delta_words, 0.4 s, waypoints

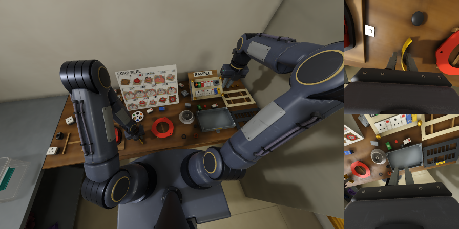R 297 471 456, 0 100 0, 100 0 -1, 16. L -227 763 254, 0 100 0, 94 0 34, 26. Base. Camera 1588, 0 87 50, 100 0 0

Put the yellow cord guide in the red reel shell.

R right 0 tipaway 0 L right 0 tipaway 0 close 26 B500500500
